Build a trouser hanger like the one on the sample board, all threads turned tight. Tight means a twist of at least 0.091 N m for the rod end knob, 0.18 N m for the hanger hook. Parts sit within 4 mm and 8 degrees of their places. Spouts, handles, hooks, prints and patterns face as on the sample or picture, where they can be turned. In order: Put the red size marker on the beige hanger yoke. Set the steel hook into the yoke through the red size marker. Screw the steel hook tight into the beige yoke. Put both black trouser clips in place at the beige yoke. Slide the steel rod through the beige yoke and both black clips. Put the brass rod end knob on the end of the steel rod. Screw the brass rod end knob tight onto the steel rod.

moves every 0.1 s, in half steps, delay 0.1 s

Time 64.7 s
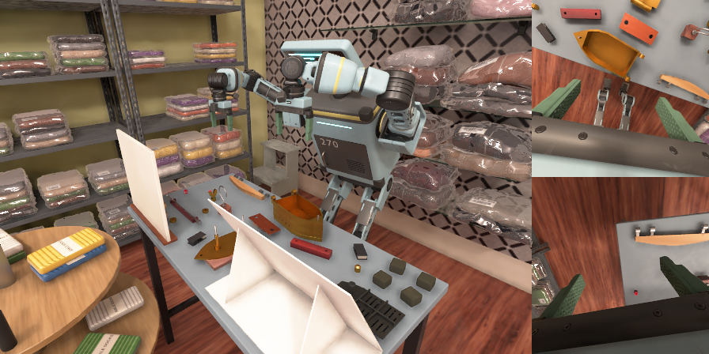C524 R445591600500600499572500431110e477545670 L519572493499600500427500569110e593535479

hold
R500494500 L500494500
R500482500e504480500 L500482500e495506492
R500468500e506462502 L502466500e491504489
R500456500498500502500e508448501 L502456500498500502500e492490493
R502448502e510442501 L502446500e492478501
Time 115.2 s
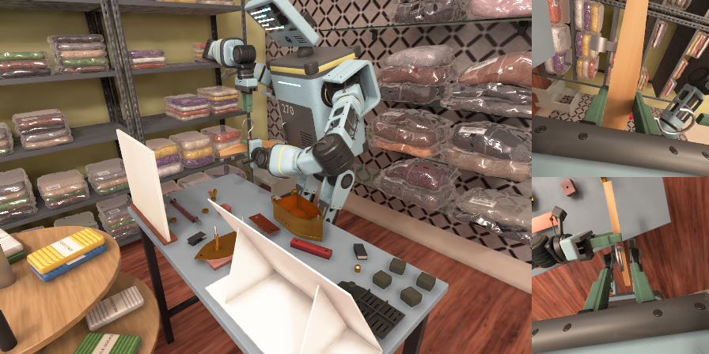C524 R478562564501600498449502586030e439508632 L471601562452501588500400502035e545576458

R451474563 L484448493502478476500
R440492576 L485442491502478476500
R434500583 L483440489502476474500e529550520
R434500583 L483442489502476474500e514554527
R434500583 L483442487504476476500e494540528
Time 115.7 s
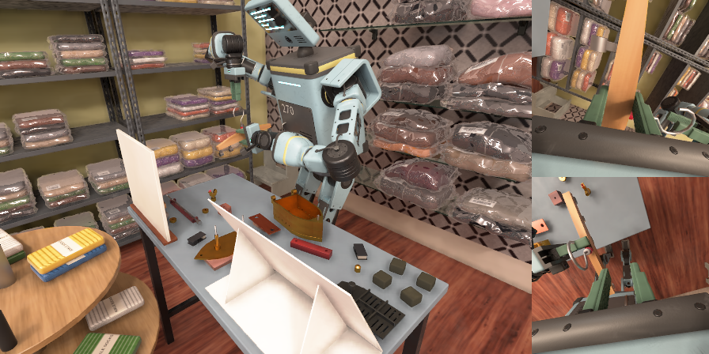C524 R464555582501600498449502586030e438511655 L467587559437513576478403498035e553583459

R436502583 L481442487504474476500e472522522
R438506580502500500500 L483440487502474474500e456504519
R443516572 L483442487502474474500e443490516
R458538553 L479448484502476474500
R473562534 L476458478502476474500
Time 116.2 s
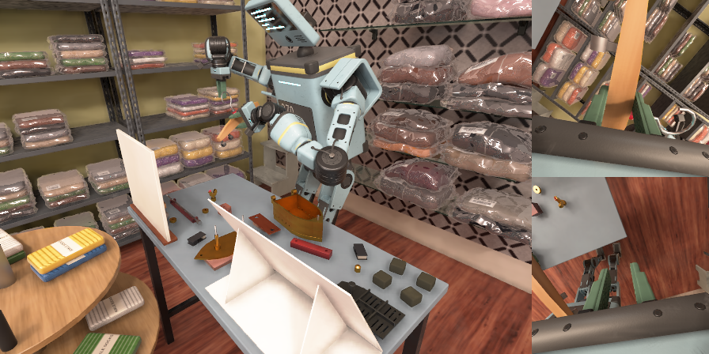C524 R447556604501600498449502586030e443521679 L462571556425528560456411487035e544587465

R487584515 L468472468502476476500
R496600504 L463490461502474476500
R500606500e499536510 L463506461502474474500
R500604500e499532508 L468518466502476474500e476474502
R502604500e498536504 L480534476502476474500e484484503
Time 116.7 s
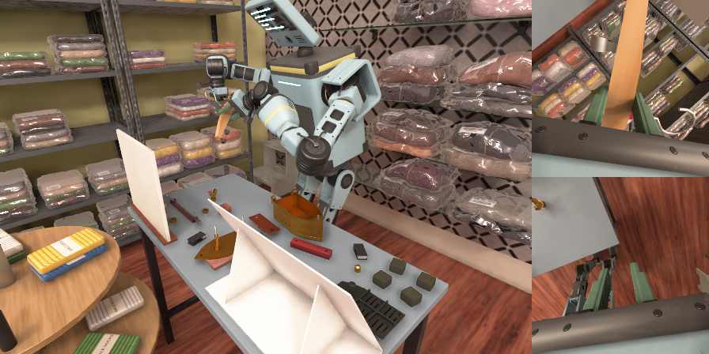C524 R443580608501600499450502586030e444532686 L453565547422547542440425473035e531579467

R502598500e498536502 L493550487502476476500e487504511
R500584500e496530498 L504562494502476476500
R500564502 L510566499502476474500
R500534500 L512566501502476474500
L512566501502474474500
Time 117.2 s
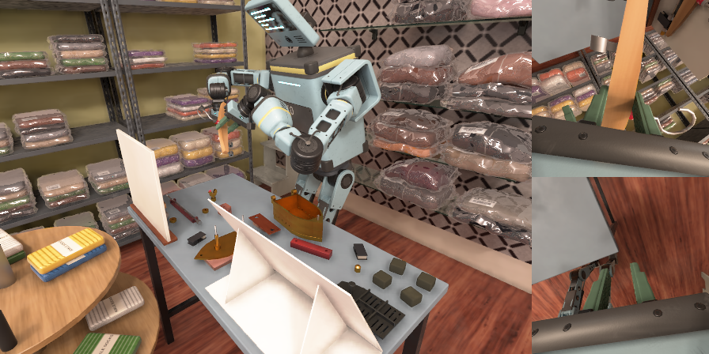C524 R443604608501600498450502586030e443541686 L452580544429565526431442456035e527580471

L512568501504476474500
L512566499502476474500
L512566501502476474500
L512566501502476474500
L514566501502476476500
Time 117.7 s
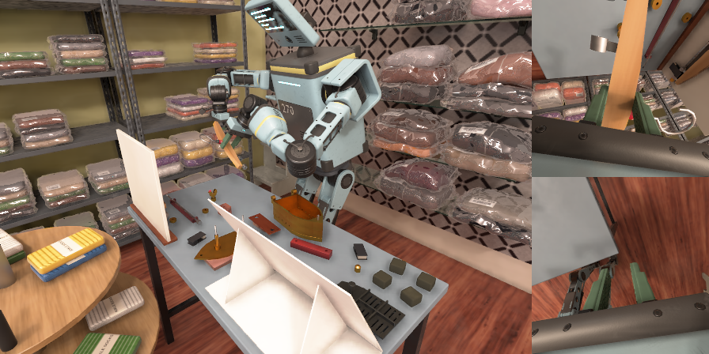C524 R443606608501600498450502586030e443542686 L455599544443581512432461438035e524586478

L514564501502476476500
L514564503502476474500e494516524
L514564503502476474500e493508518
L514564503502476474500e489498509
L514564503502476474500e489500511
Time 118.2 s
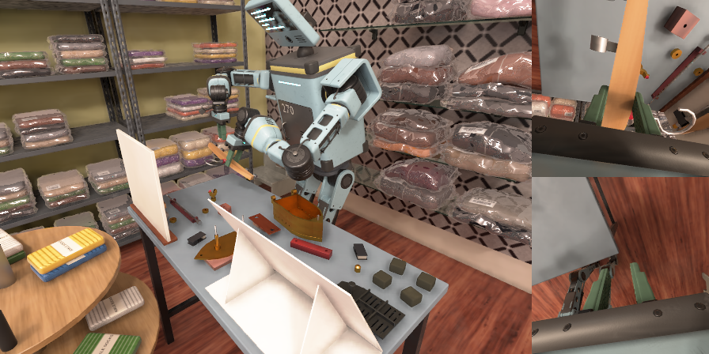C524 R443606608501600498450502587030e443541686 L458617544463593502441478423035e523591484

L514562503502476476500
L516562503502476476500
L516562503502476474500
L512560505502478476500
L510560505501482480500
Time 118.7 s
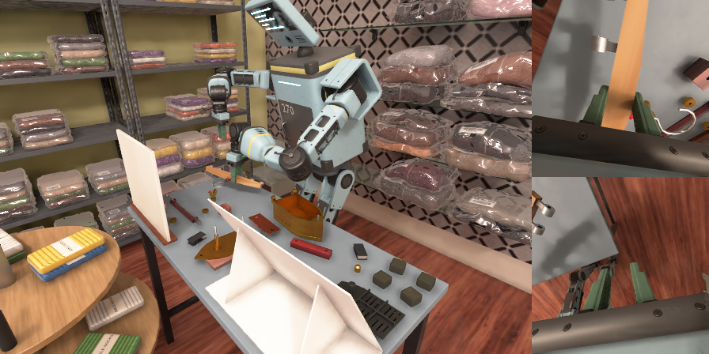C524 R443606608501600498450502586030e443541686 L462636545488599499457493410035e521595490

L510556503501486486500
L506544500500492494500
L502534500500496498500
L500518500
hold
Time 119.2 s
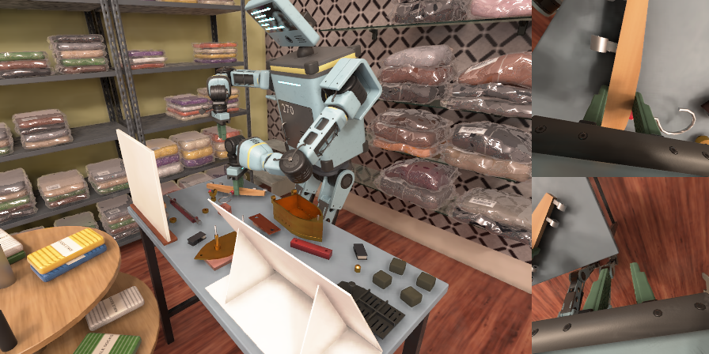C524 R443606608501600498450502586030e443541686 L464650546500600499467499406035e522599495

hold
hold
L500500500
L500504500
L500506500
L500506500
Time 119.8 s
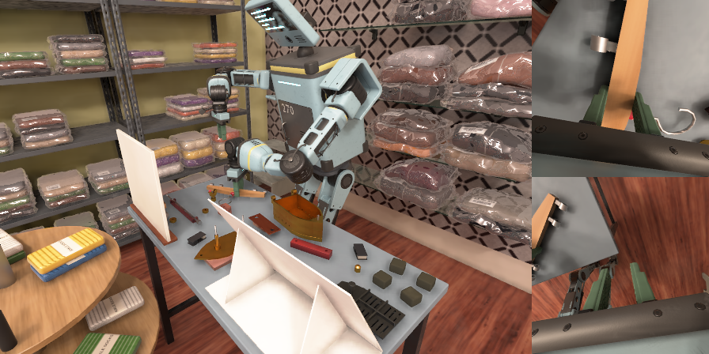C524 R443606608501600498450502586030e443541686 L464651546500600499467499406035e522600495

L498504500
L500498500
L500498500
hold
hold
hold
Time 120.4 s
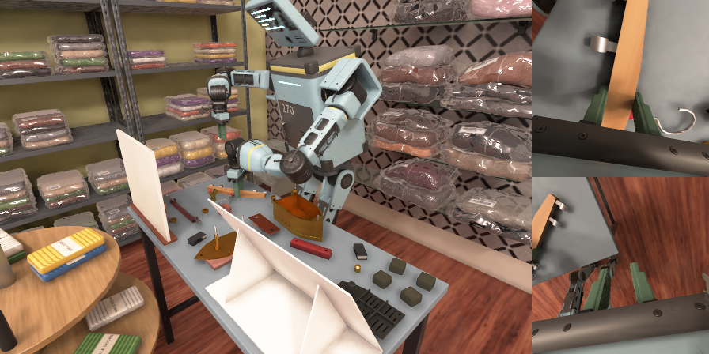C524 R443606608501600498450502586030e443541686 L464652546500600499467499406035e523600495

hold
L500498500500500500513
L500500500
hold
L500502500
hold
L500486498
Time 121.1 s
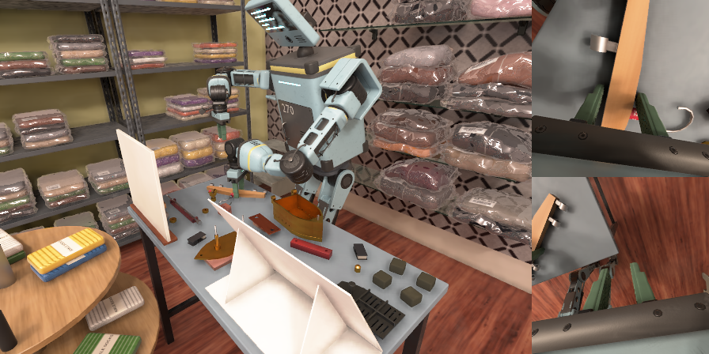C524 R443606608501600498450502586030e443541686 L464652546500600499467499406048e522600495

L500464496500502500500
L503454488500508500500
L508456479500516500500
L510466467500524500500
L513476455500532500500
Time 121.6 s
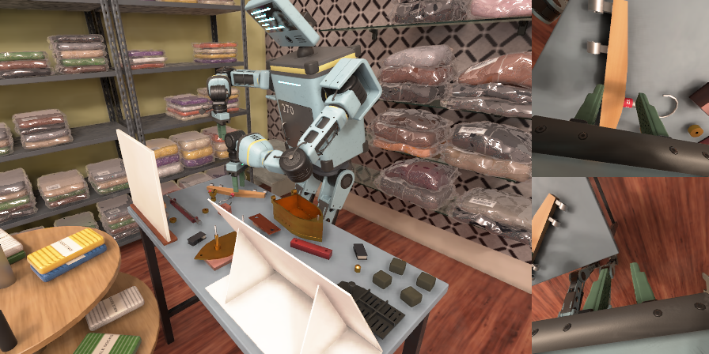C524 R443606608501600498450502586030e443541686 L465642542499600499459499409048e522597491

L514482449500536500500
L516484447500538500500
L516484449500538498500
L516484449500536498500
L514484449500536500500
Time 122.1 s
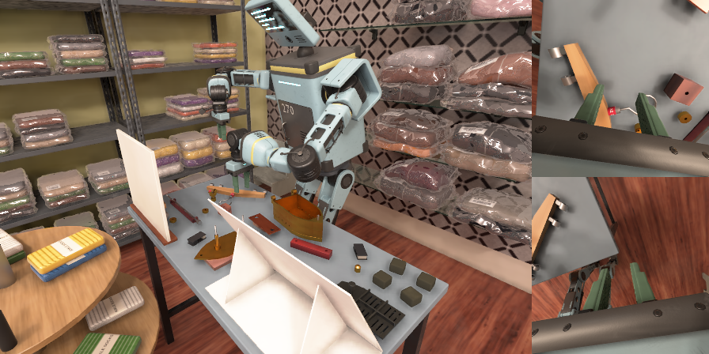C524 R443606608501600498450502586030e443541686 L470637528500600499430499428048e527590478

L516484447500538500500
L516484447500536500500
L516484449500536500500
L516484449500538498500
L514484449500538498500
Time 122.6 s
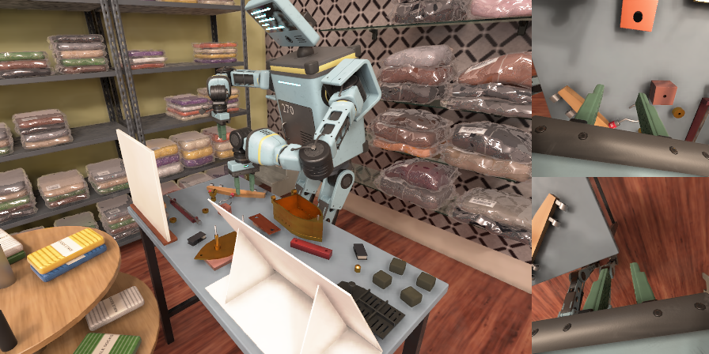C524 R443606608501600498450502586030e443541686 L474633514499600499409499458048e535583467

L514484449500536500500
L516484449500536500500
L516484449500536500500
L516484449500536500500
L516484449500538500500
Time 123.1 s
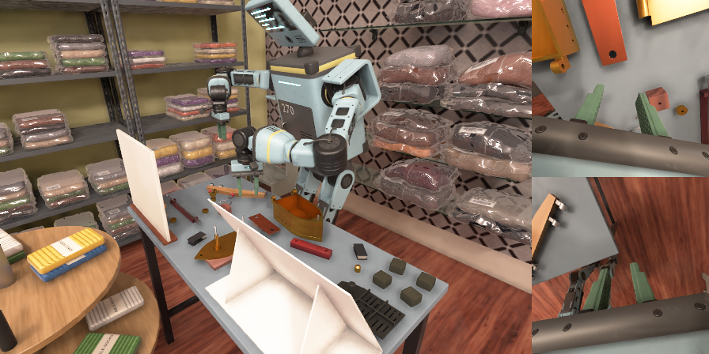C524 R443606608501600498450502586030e443541686 L478628499499600499400499492048e544576459

L514484447500538500500
L516484449500536500500
L516484447498536500500
L516482447498538498500
L514484449500538498500
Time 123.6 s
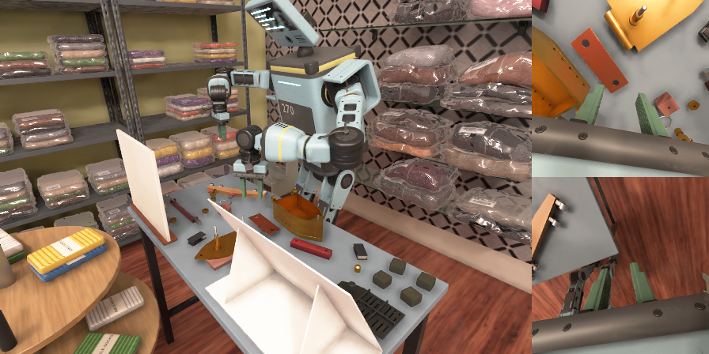C524 R443606608501600498450502586030e443541686 L483623485499600499404499527048e553569453

L514484449500536500500
L516484449500536500500
L513486455500532500500
L511490465500526500500
L506494478500518500500
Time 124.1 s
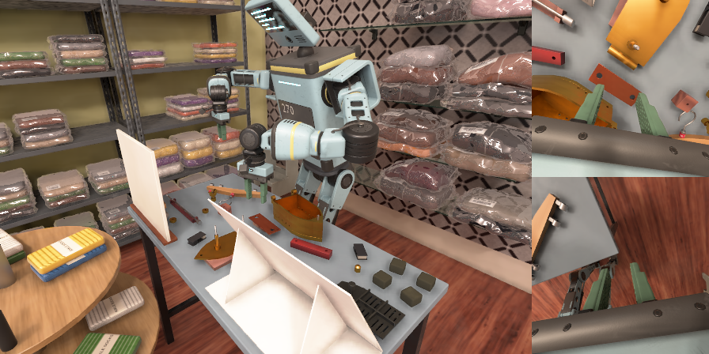C524 R443606608501600498450502586030e443541686 L487619471499600499418499557048e561564450

L503496490
hold
hold
hold
B500500504
B501501513
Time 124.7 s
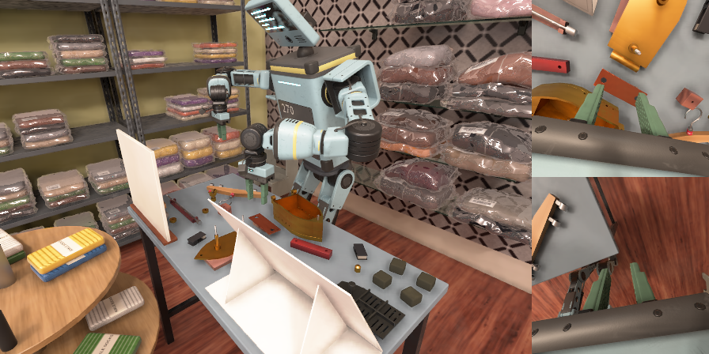C524 R443606608501600498450502586030e443541686 L487619469499600500421499561048e563563450

B503503526
B504505539
B505506551
B506506560
B506507567
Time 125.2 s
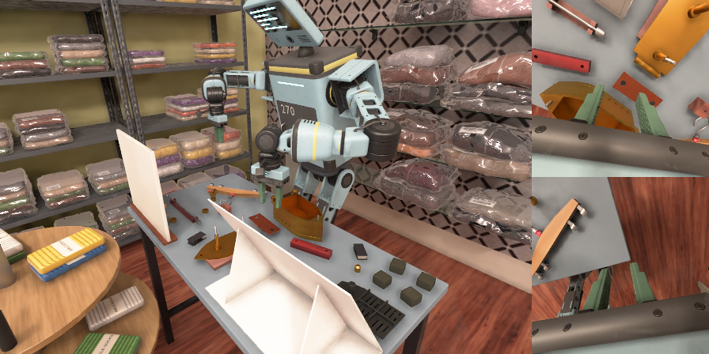C524 R441606593501600498440502580030e432541670 L501619461499600499414500552048e578563450

B506508571
B507508573
B507508573
B507508571
B506508566
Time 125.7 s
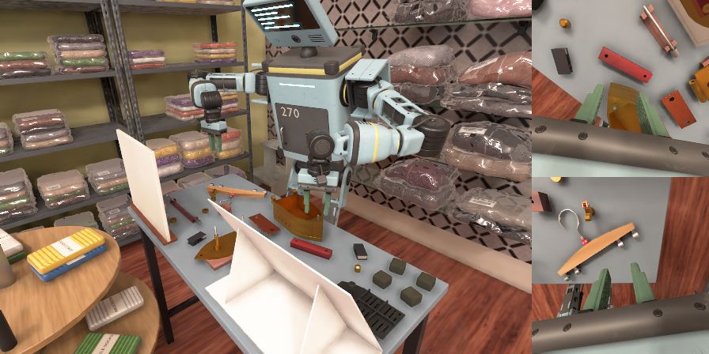C524 R443606558502600499421502561030e413541630 L537619447499600499404499527048e614563457

B505507559
B504505549
B504504539
B503503526
B501501513
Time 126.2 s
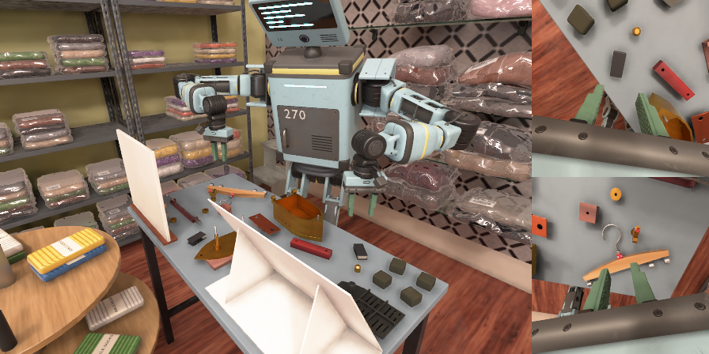C524 R451606532502600499410502543030e407541596 L566619443499600499400499506048e640563470

hold
hold
hold
hold
hold
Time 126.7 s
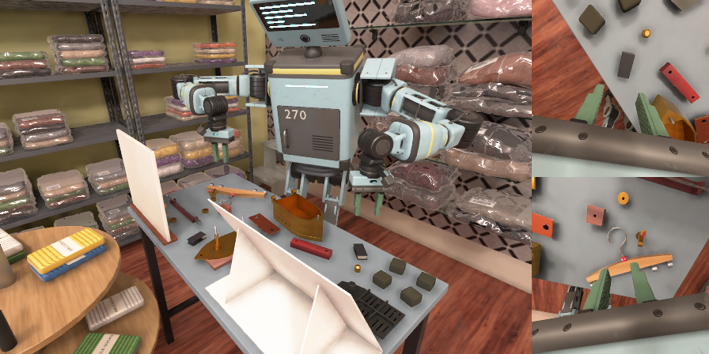C524 R452606530502600499409502541030e407541593 L569618443499600499400499504048e642563471

hold
hold
R494472475500502500522 L496528494500500500504
R490444449500504500500 L495556486
R487430437500506500500 L495572480
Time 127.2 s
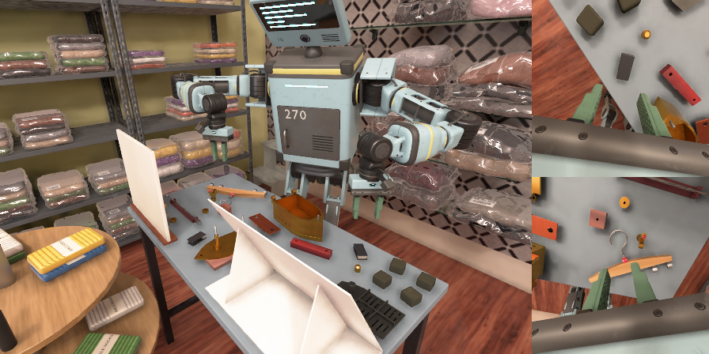C524 R451601526502600499409502542038e407541591 L569623443500600499400500504052e642564471

R485426433500506500500 L494574477
R485434429500506500500 L495570484
R484446423500506502500e517470439 L495562488500498500500
R480468414500506502500e521476433 L497548490
R479486406500506500500 L498534496
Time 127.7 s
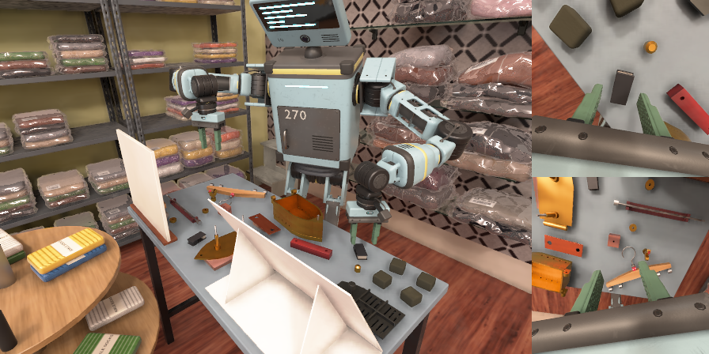C524 R447584506501600499412502547052e410533577 L567641438500600500400500503052e636571471

R479496404500504500500 L500514498
R477500402500504502500 L500504500
R477500400500506502500
R479504402498506502500
R480516412498506502500
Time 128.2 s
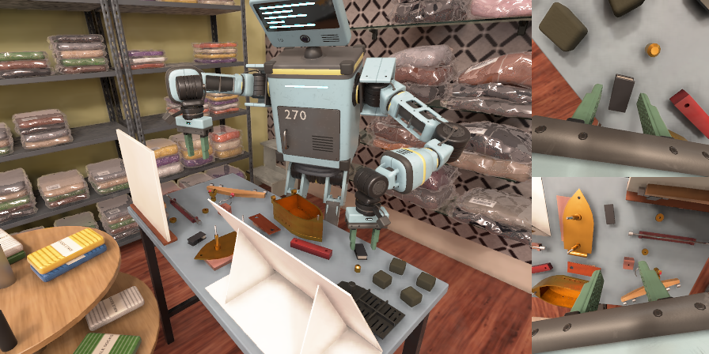C524 R442583479502600500414502551052e419532556 L567645437500600499400500503052e635573471

R483532429500506502500
R487556453500506502500
R492580475498506500500
R495596492498504500500
R498602500498504502500e502542496
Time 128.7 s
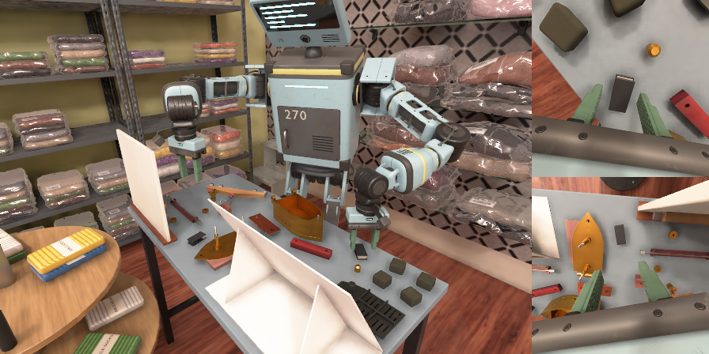C524 R438597465502600500417502556052e429538542 L567645437500600499400500503052e635573471

R500604500500506502500
R500602500500506500500
R502606502500506500500
R498600500
R500596500498504500500
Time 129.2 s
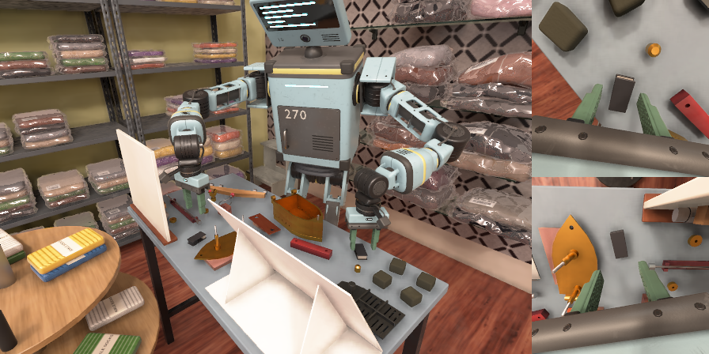C524 R438626465501600500420501560052e431552540 L567645437500600499400500503052e635573472

R500590500498504500500
R500568500500504502500
R500544500
R500524500
hold
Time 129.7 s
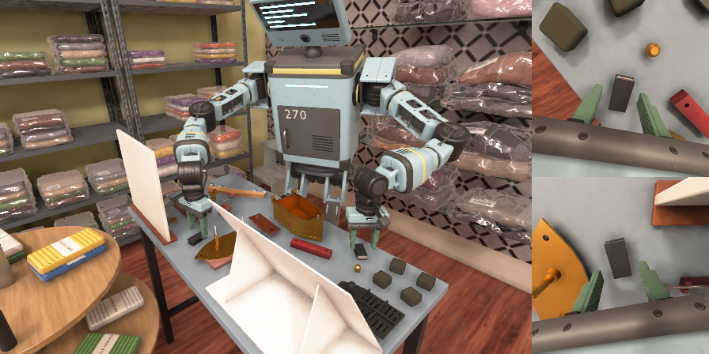C524 R438645465501600500422501563052e437563538 L567644437500600499400500503052e635573472

hold
hold
R502514502 L496516498
R504528504 L494530498
R504532504500500498500 L496534498500502500500
R500524500 L498526498
